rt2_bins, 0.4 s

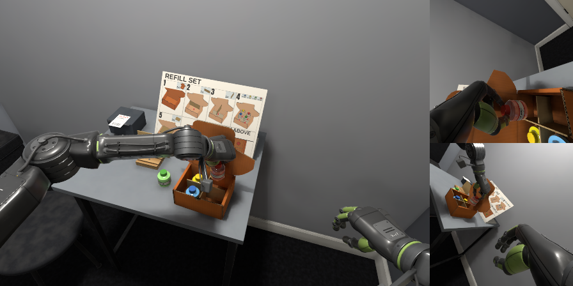R 443 -434 995, 38 13 -92, 75 54 38, 13, tips 15 33 125, 24 61 125, 6 61 126, -10 40 66, -21 39 60. L 610 -94 950, 41 25 -88, -59 81 -5, 9, tips 16 -30 124, 17 -62 125, 7 -45 63, -10 -43 56, -22 -42 51. Base. Camera 76 -218 1506, 73 19 -65, 28 -96 3

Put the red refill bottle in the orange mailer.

0 128 128 128 128 128 128 220 128 128 128 128 128 128 128 128 128 128 128 128 128 128 128 127 127 95 130 128 130 255 128 128 128 128 128 128 128 128 128 128 128 128 128 128 128 128 128 128
